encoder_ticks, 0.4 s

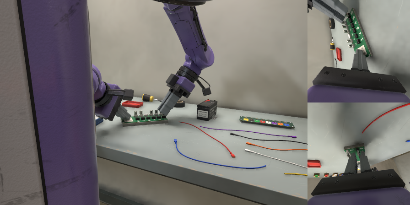R joints 111 14 -35 70 -148 94 3, 521 -415 41, 4 57 -82, -100 7 0, 15. L joints 72 -16 80 56 -126 -40 146, 536 -288 26, 49 -59 -64, -41 50 -77, 0. Torso joints 734. Camera -106 -162 236, 92 -32 -25, -33 -95 1
3312,2206,1647,2847,367,3120,2077,15,2865,1865,2964,2685,612,1591,3708,0,734

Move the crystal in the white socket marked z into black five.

3305,2209,1640,2778,339,3172,2106,15,2854,1843,2953,2639,653,1597,3666,0,733
